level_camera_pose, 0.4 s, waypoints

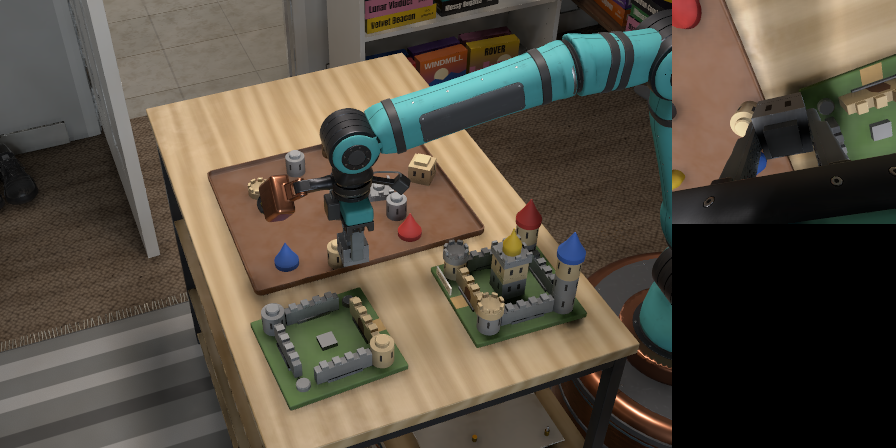R -8 1067 1159, 0 100 1, 25 1 -97, 45. Camera 1165, -2 66 75, 100 4 0
R498767540500600501525501403045

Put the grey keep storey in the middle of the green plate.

R489768511500600500535500406034
